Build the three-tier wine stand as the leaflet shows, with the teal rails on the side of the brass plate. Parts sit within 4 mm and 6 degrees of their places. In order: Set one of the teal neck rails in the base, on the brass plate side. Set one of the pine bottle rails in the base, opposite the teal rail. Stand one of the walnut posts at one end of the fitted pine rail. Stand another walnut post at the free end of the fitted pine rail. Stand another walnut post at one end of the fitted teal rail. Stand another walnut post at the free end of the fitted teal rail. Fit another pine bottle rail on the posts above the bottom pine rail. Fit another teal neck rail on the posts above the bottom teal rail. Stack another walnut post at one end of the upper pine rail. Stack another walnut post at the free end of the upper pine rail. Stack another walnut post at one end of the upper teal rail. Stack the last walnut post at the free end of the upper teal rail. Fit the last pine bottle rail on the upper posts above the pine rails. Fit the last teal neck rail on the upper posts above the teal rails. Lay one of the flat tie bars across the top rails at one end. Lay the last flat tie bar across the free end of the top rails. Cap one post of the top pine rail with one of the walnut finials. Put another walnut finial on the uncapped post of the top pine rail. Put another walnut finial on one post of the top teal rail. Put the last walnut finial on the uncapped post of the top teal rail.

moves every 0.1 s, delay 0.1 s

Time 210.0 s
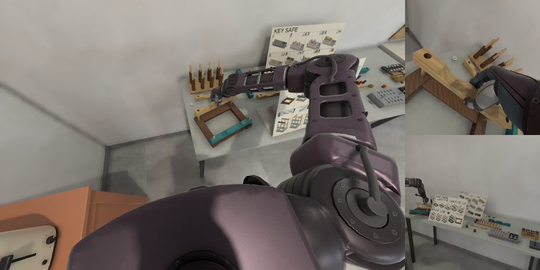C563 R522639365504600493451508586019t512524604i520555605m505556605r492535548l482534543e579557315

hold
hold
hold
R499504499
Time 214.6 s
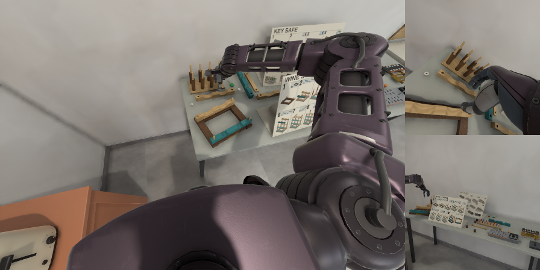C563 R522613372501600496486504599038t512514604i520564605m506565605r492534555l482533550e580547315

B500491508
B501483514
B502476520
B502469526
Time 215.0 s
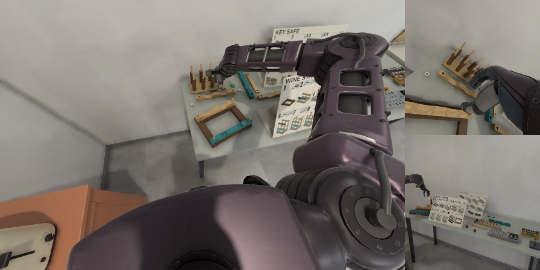C563 R523613372501600496486504599038t512514604i520564605m506565605r492534555l482533550e581547316

B502462531
B503456536
B504452540
B504447544
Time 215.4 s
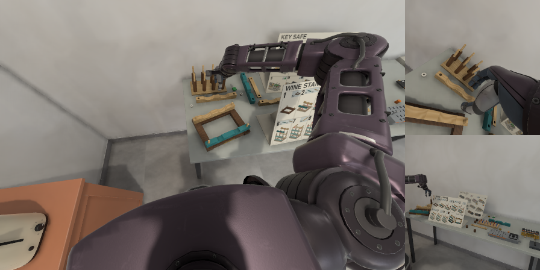C563 R523613372501600496486504599038t512514604i520564605m506565605r492534555l482533550e580547316

B504443547
B505440550
B506438552
B506437552
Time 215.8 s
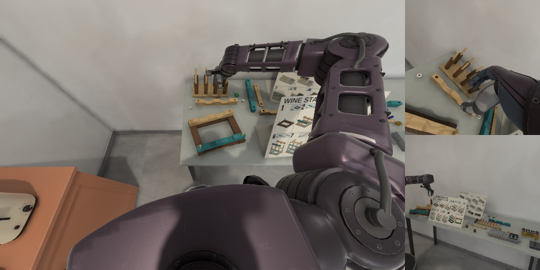C563 R523613372501600496486504599038t512514604i520564605m506565605r492534555l482533550e580547316

B506436553
B505436553
B505437552
B505438551
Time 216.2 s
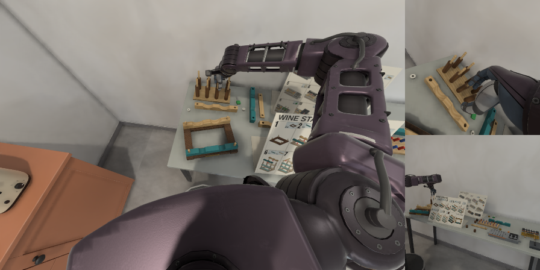C563 R522614372501600496486504599038t512514604i520564605m506565605r492534555l482533550e579547315

B505441548
B505445545
B504449543
B503455538
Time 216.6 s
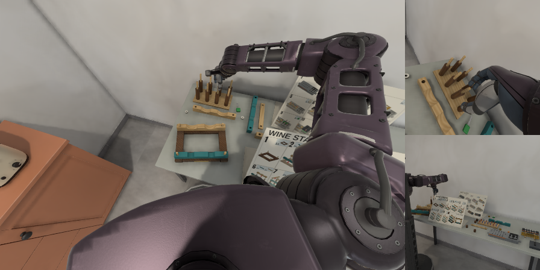C563 R522613372501600496486504599038t512514604i520564605m506565605r492534555l482533550e579547315

B503460533
B503465529
B502473523
B501480517
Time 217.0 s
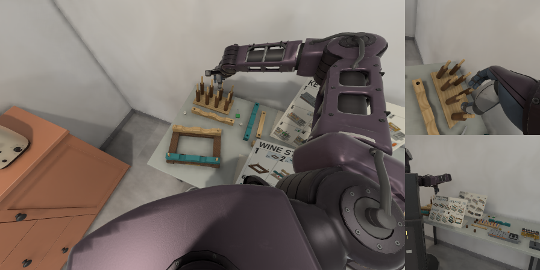C563 R522613372501600496486504599038t512514604i520564605m506565605r492534555l482533550e579547315

B500487511
B500493505
hold
hold
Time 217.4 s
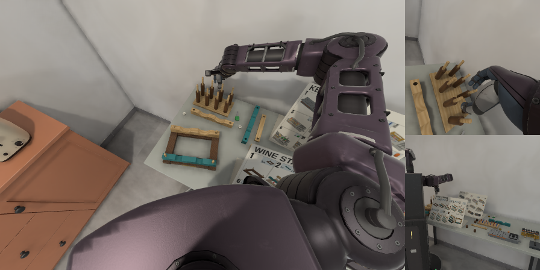C563 R522613372501600496486504599038t512514604i520564605m506565605r492534555l482533550e579547315

hold
R503505503502503500500
R507511506504505501500
R506517506504505501500
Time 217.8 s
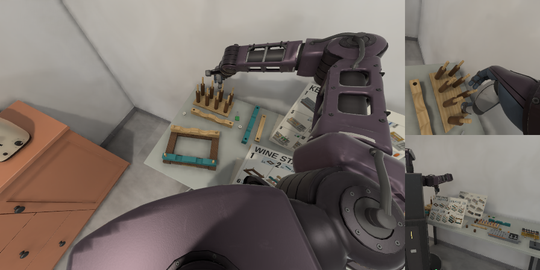C563 R523614372501600497487503599038t512514604i520564605m506565605r492534555l482533550e580547315

R503518503
R500514500
R500508499
hold
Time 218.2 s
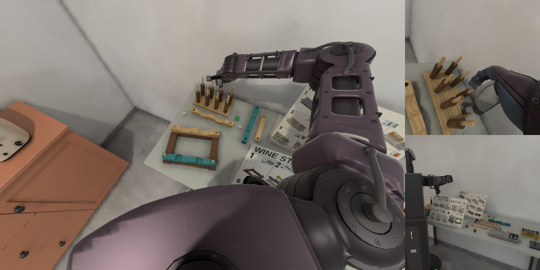C563 R524620374500600500491500600038t512514604i520564605m506565605r492534555l482533550e579551315

hold
R499499499
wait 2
R498506497500501500500
R497513496
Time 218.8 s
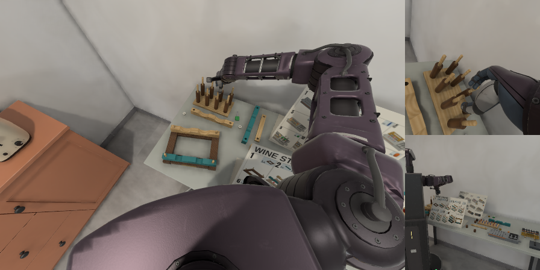C563 R524621374500600500491500600038t512514604i520564605m506565605r492534555l482533550e579552315

R497523496
R498528498500500499500t500501500
R499530499t500506500i500497500m500498500r500500499e491514503
R500527499t500503500m500497500r499500500
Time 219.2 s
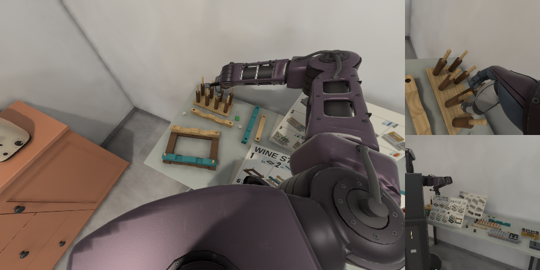C563 R524629373500600500492500600038t512514604i520564605m506565605r492534555l482533550e577556316

R500522499t500505500i500497500
R500517498i500496500m500496500
R499511499t500509500i500495500m500490500
R499506499t500503500i500495500m500493500
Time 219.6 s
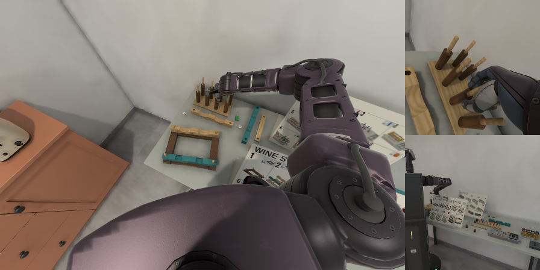C563 R524638373500600500492500600029t513519604i520560605m506561605r491534555l482533550e575561317

R499502499t500503500i500495500r501500500
Rt500499500m499500500
Rt501507498i500498499m500497499r500500499
Rt501515496i499495498m500494498r500500497l500500498
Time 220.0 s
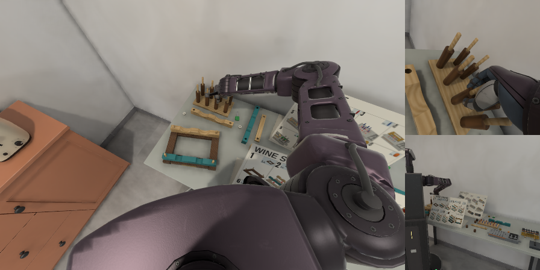C563 R524640373500600500492500600020t513522605i520555606m505555605r492534555l482533550e574562317

Rt501514496
Ri499494499m499493498l501500498
Rr500500498l501501498
Rr500500498
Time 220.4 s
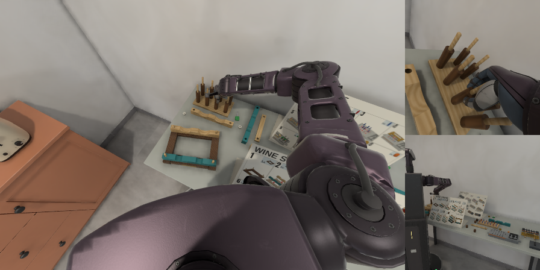C563 R524640373500600500492500600018t513525604i520555605m505555605r492534553l482533548e574562317

Ri499494498r500500498l500500498
hold
Rr500500498l500500498
R500496499
R499490499
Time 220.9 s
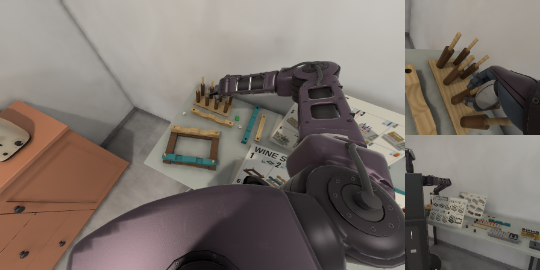C563 R524640373500600500492500600017t513525604i520555605m505554605r492534550l482534545e574562317

R499481499500498500500r500501498l500501498
R499473497500495500500
R499469494500490500500
R500468492500485500500e516477494
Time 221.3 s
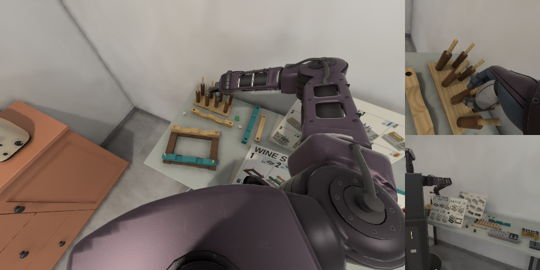C563 R524634373500600500489500599017t513525604i520555605m505554605r492534548l482535543e576559316

R499471489500481500500r499501500
R499473487500480500500t500513496
R499475485500480500500m501493497
R499476484500480500500r500501499
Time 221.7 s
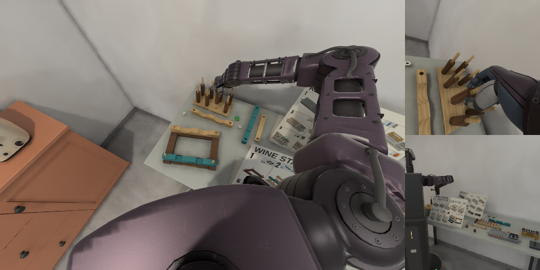C563 R524623370500600500468500595017t513525604i520555605m505554605r491535547l482535543e583551313

R498477481500479500500t500514496i499493498m500492497
R498478478499479500500t501516495i499492498m499491496
R498480475499480500500t501517494
R498482474499480500500e512486489
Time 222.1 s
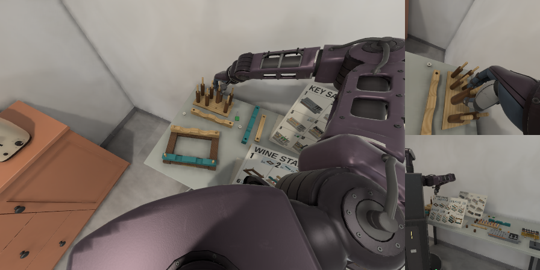C563 R523614363500600501443500582017t512525604i520554605m505554605r492536547l482535543e589545309

R497484472500480500500m500491496
R497486470500480500500
R497489469500480500500
R497493469499479499500
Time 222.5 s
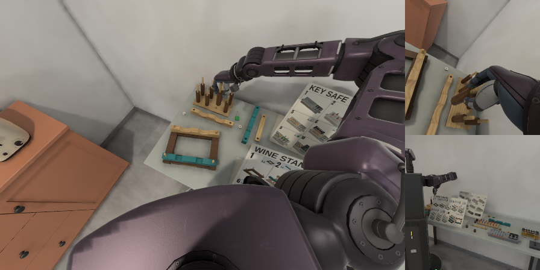C563 R523608353500600501424499565017t512525604i520554605m505554605r492536547l482535543e594541305

R497497470499479499500
R497500470499479500500
R498504472500480500500
R498508473500480500500
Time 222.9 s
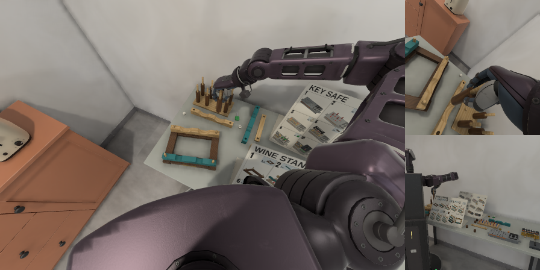C563 R522606342501600501409500542017t512525604i520554605m505554605r492536547l482535543e598541301

R498511476500480500500t501514496i499493498m500492497e501505499
R497514478499479500500t501511497i499494498m500493497
R497516480500480500500
R498518482500483500500
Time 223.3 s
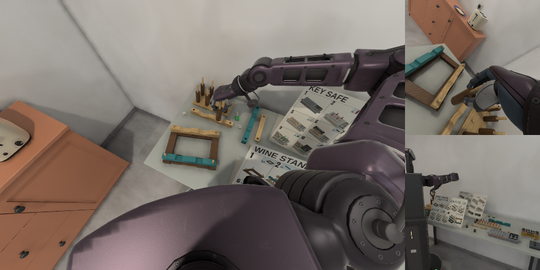C563 R522610333500600501401500516017t512524604i520554605m505554605r492536547l482535543e599543300

R499517487500487500500i499495499m500494498
R499517492500492499500
R499514496500496499500
R499510498
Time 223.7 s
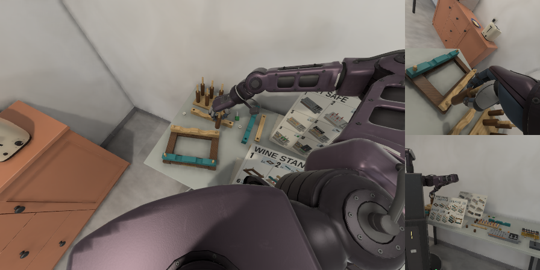C563 R521617327500600501400500497018t512524604i520554605m506554605r492536547l482535543e598547302

R499505499
hold
hold
hold
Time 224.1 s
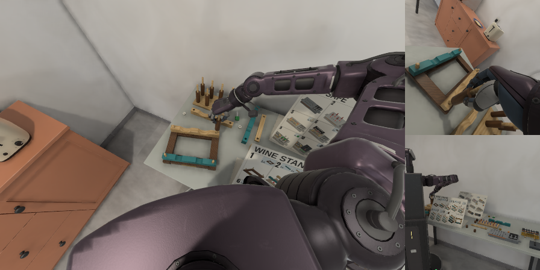C563 R521620327501600501400501496018t512524604i520554605m506554605r492536547l482535543e597548302

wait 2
R500505500499500501500
R500511500499500502500
R500512500499500502500
R499509499
R499506499
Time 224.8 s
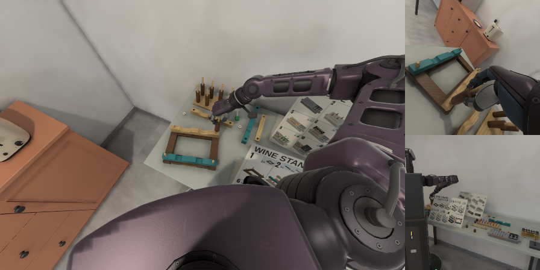C563 R522623327499600500400499496018t512524604i520554605m506554605r492536547l482535543e597550302

R499505499
R499505499
R499505499
R499504499
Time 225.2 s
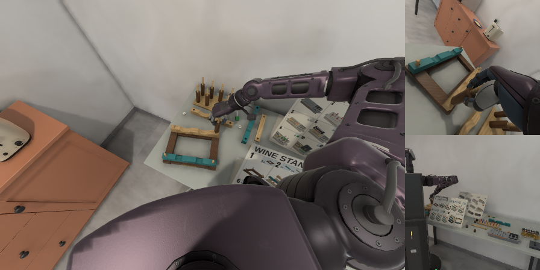C563 R522625327498600500400498496018t512524604i520554605m506554605r492536547l482535543e597551303

R499503499
hold
hold
hold
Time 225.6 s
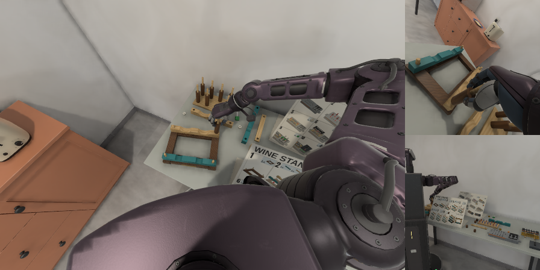C563 R522627327498600499400498496018t512524604i520554605m506554605r492536547l482535543e596552303

R499504499
R499509499e498502502
R499509499e497501503
R500506500t501509498i499496499m500495498
Rt500503499i500499499m500498499
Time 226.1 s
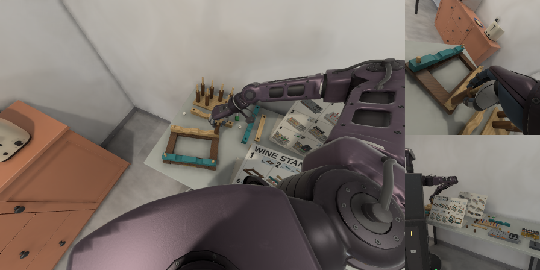C563 R522629327498600499400498496018t512524604i520554605m506554605r492536547l482535543e596552304

Rt500499500i500501500m500501500
R499501499t500497500i500503500m500503500
R499501499t500495500i500505500m500505500
Rt500491500i500509500m500509500r500499503l500500502
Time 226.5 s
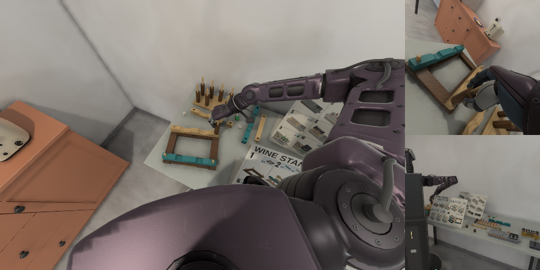C563 R522630327498600500400498496021t512522604i520556605m506556605r492536547l482535543e595552304

Rt500493500i500507500m500507500l500499503
Rr500498506l501498505
Rr500499503l500499503
Rl500500503
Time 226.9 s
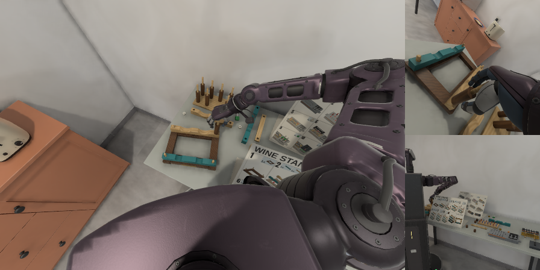C563 R522630327498600500400498496037t512514604i520564605m506564605r492534550l482534546e595552304

Rr500500502l500500502
Rr500499502
Rr500500502
Rr500500502l500500501
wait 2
R499493499
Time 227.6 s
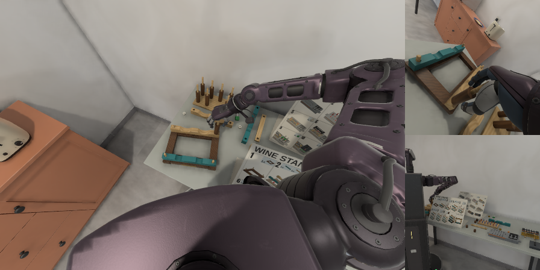C563 R522630327498600500400498496038t512514604i520565605m506565605r492534555l482533550e595552304

R499484499
R499470499
R499460500500501500500
R499454504500506500500
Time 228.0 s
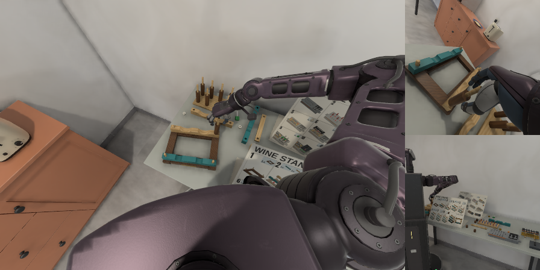C563 R522622327498600500400498496038t512514604i520565605m506565605r492534555l482533550e597550303

R499455509500511500500e509480490
R499460514500517500500e506481492
R498468518500520500500e503483495
R497473521499521500500
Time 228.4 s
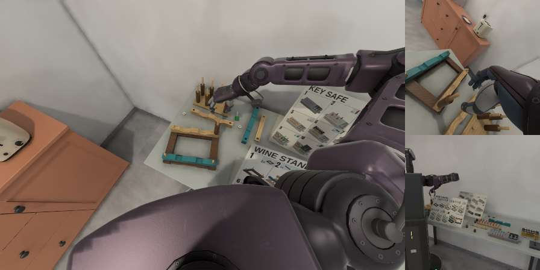C563 R522606331498600500401498513038t512514604i520565605m506565605r492534555l482533550e600543299

R497476523500521500500
R496479526500521499500
R494483528500522499500
R492487533500522499500
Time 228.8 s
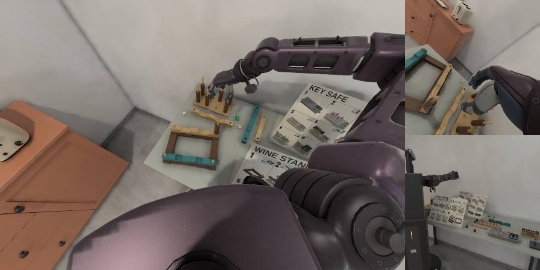C563 R521597341499600500408499540038t512514604i520565605m506565605r492534555l482533550e599538300

R491491536500522500500
R490497540501522500500e477489518
R489503540501522500500
R489508540501522499500
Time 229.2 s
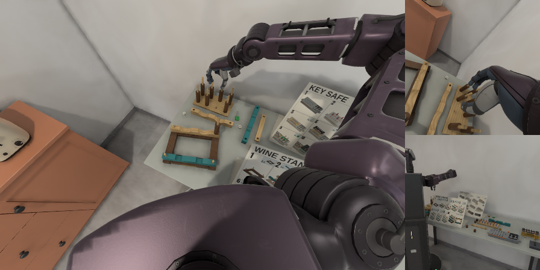C563 R517595355499600500424499565038t512514604i520565605m506565605r492534555l482533550e592534305

R490514537500521499500
R491518533500521500500
R491521528500522500500
R493522524501522500500
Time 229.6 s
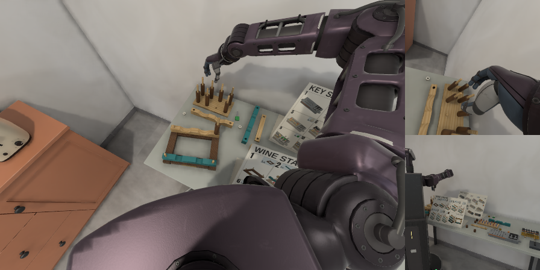C563 R514600369499600499445500583038t512514604i520565605m506565605r492534555l482533550e581534313

R494524520501522499500
R495526516501522499500
R496527513500521500500e477514511
R497526510500519500500
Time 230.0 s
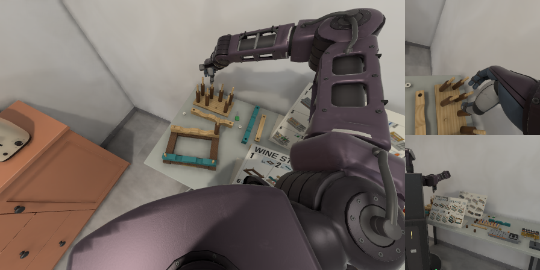C563 R512610377500600500471500596038t512514604i520565605m506565605r492534555l482533550e572539318

R498524507500516500500
R498521504501511499500
R498518501501507499500
R499513499
